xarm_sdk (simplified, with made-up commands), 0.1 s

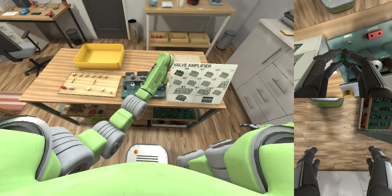R 217 -594 868, 0 0 -100, 100 3 0, 126, tips 18 -74 147, 18 74 147, -18 74 147, -18 -74 147. L 561 -80 862, 0 0 -100, 28 96 0, 0, tips 18 6 147, 18 -9 147, -18 -7 147, -18 8 147. Base. Camera 100 0 1474, 52 2 -86, 4 -100 0
right.set_servo_cartesian([217.1, -594.1, 868.4, -180.0, 0.1, 91.8])
right.set_gripper_position(850)
right.move_thumb(18.4, -73.9, 146.7)
right.move_index(18.4, 73.7, 146.7)
right.move_middle(-18.4, 73.7, 146.7)
right.move_ring(-18.4, -73.7, 146.7)
left.set_servo_cartesian([560.6, -80.3, 862.1, 180.0, 0.0, 163.7])
left.set_gripper_position(0)
left.move_thumb(18.0, 5.7, 147.2)
left.move_index(18.4, -8.8, 147.0)
left.move_middle(-18.4, -7.0, 147.1)
left.move_ring(-18.4, 8.3, 146.7)
base.move(0.0, 0.0, 0.0)

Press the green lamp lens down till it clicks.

right.set_servo_cartesian([217.3, -594.2, 868.4, -180.0, 0.0, 91.8])
right.move_index(18.4, 73.6, 146.7)
right.move_middle(-18.4, 73.6, 146.7)
right.move_ring(-18.4, -73.6, 146.7)
left.set_servo_cartesian([560.1, -79.9, 858.0, 179.9, -0.2, 163.8])
left.set_gripper_position(4)
left.move_thumb(18.1, 1.5, 145.2)
left.move_index(18.4, -2.9, 144.5)
left.move_middle(-18.4, -2.2, 144.7)
left.move_ring(-18.4, 2.9, 144.7)
base.move(0.1, -0.1, 0.0)
